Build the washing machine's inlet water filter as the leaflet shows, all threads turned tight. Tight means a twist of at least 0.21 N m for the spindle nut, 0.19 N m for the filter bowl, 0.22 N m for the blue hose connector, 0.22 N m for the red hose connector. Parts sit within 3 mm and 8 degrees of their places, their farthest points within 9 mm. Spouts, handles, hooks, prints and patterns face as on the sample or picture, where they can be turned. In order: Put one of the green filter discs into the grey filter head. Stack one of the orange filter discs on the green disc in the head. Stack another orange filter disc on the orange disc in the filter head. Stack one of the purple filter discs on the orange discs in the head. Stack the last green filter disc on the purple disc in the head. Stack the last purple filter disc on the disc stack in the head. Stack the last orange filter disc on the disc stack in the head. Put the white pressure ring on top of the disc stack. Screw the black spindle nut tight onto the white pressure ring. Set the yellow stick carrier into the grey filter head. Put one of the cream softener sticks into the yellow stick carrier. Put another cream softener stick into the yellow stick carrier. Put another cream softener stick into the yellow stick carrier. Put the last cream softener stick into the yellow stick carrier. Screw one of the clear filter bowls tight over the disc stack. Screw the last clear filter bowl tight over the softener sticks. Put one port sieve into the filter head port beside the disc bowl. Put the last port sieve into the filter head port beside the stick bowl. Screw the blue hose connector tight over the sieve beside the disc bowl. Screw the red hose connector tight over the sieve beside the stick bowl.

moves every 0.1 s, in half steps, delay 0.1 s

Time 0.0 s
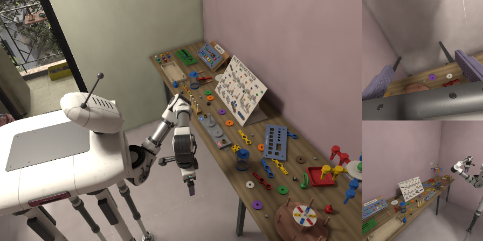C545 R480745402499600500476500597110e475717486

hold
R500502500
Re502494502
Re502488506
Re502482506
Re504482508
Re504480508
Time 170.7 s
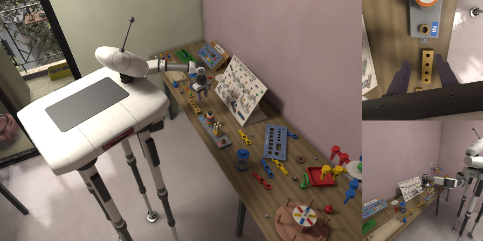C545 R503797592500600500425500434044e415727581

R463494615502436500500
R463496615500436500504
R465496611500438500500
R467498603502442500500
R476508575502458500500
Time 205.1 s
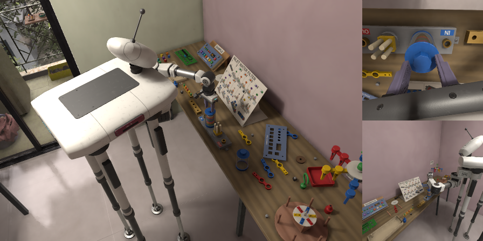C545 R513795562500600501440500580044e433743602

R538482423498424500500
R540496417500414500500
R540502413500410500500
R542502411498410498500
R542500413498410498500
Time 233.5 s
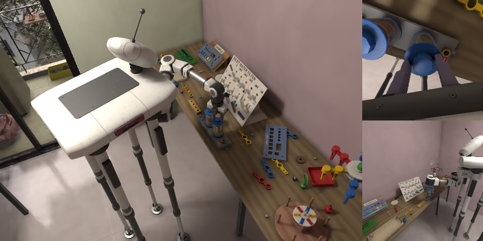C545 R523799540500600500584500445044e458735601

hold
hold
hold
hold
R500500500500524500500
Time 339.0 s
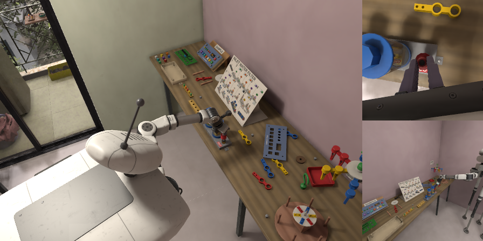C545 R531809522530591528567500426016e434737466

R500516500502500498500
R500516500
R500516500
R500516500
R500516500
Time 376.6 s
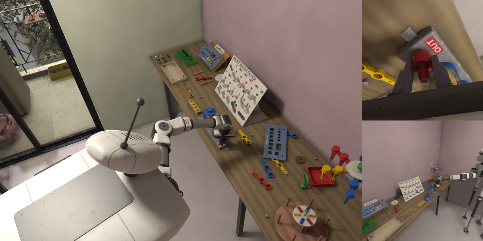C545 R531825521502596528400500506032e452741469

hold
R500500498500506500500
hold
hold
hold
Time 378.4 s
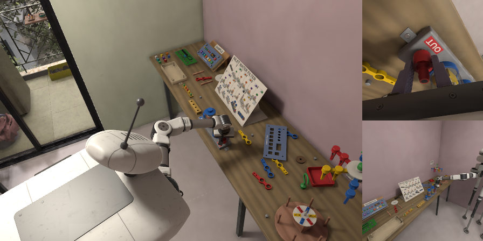C545 R531825521503596528401500510032e451741469

R500500500500504500500
hold
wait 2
R500500500500504500500
hold
hold
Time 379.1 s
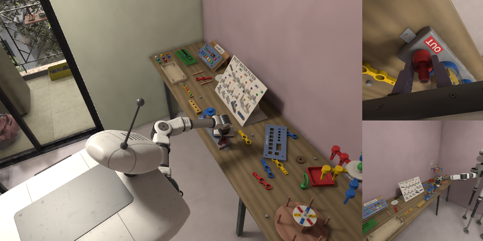C545 R531825521503596528401500511032e451741469

hold
R500500500500504500500
hold
hold
hold
R500500498500504500500
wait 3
R500500500500504500500
hold
hold
R500500498500504500500
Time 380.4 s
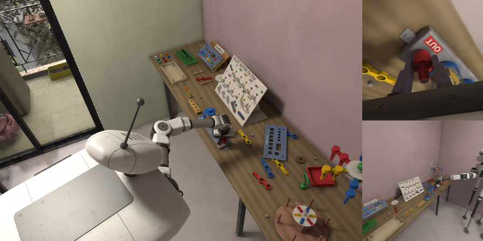C545 R531825521504596528401500514032e451741469

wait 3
R500500500500504502500
hold
R500500500500504500500
hold
hold
R500500498500504500500
hold
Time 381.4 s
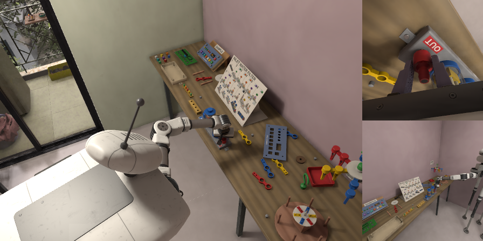C545 R531825521504596528401500515032e450741469

hold
hold
R500500500498504500500
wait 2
R500500498500504500500
hold
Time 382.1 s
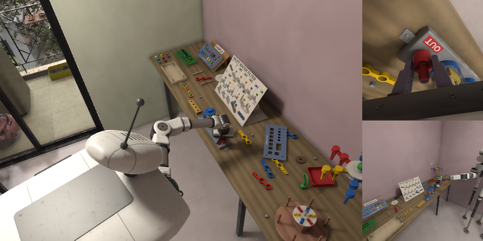C545 R531825521505596527401500517032e450741469

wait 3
R500500500500504500500
hold
hold
R500500498500502500513
hold
hold
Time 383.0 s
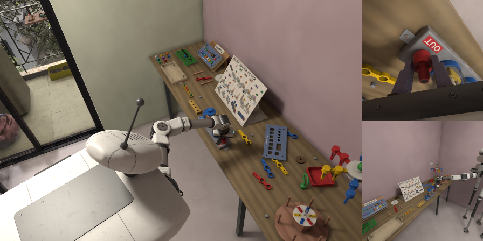C545 R531825521505596527402500518032e450741469

hold
hold
hold
R502496502
R502480502
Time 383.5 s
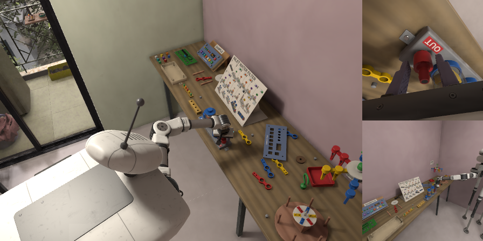C545 R531825521505596527402500519045e450741469

R500460500
R498440498
R498424498498500502500
R490410494492500502500
R480400491484500502500
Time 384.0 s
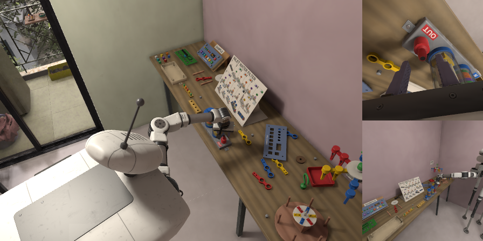C545 R531810521505596526402500519045e449735468

R474396487480500505500
R474396483476500505500
R474402483476500505500
R474410483478500505500
R480442487484500504500
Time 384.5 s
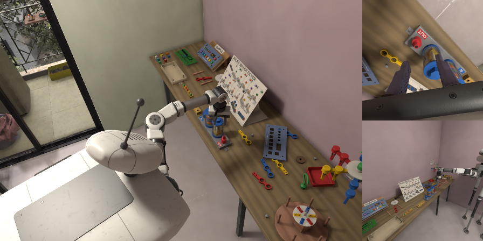C545 R524783517502600507402500519045e446723465

R488476492490500502500
hold
R498502500498498500500
hold
R500500500
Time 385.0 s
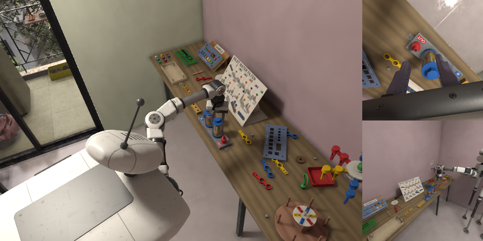C545 R522777515500600500402500519045e447721464

hold
hold
R500500502
hold
hold
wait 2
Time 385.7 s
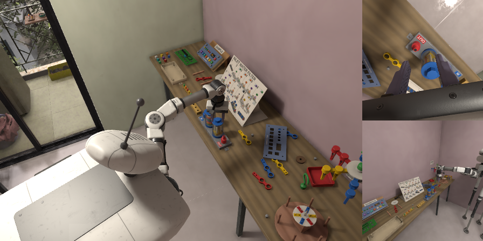C545 R522777516500600500402500519045e447721464

hold
hold
hold
hold
hold
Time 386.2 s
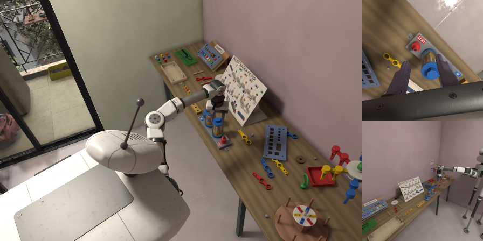C545 R522777515500600500402500519045e447721464

done
